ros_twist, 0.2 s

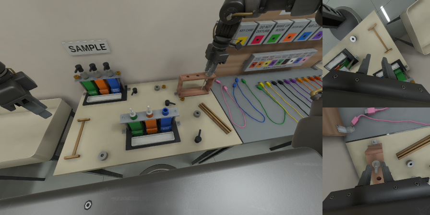R 583 -343 954, 0 0 -100, -100 -6 0, 29. L 364 327 1037, 0 0 -100, 76 65 0, 33. Base. Camera 123 -11 1315, 58 -9 -81, -15 -99 0

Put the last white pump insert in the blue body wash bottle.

right_twist: {linear: {x: 0.000, y: 0.001, z: -0.022}, angular: {x: 0.00, y: 0.00, z: 0.00}}
right_gripper: {position: 0.029}
left_twist: {linear: {x: 0.000, y: 0.000, z: 0.000}, angular: {x: 0.00, y: 0.00, z: 0.00}}
left_gripper: {position: 0.033}
cmd_vel: {linear: {x: 0.000, y: 0.000}, angular: {z: 0.00}}
